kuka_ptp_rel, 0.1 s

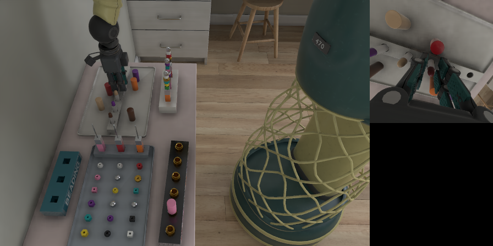R joints 126 25 7 107 -51 -27 51, 685 -341 54, -1 0 -100, -33 -94 1, 23. Torso joints 671. Camera 716 446 796, -20 -57 -79, -94 34 0

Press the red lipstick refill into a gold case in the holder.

; hold
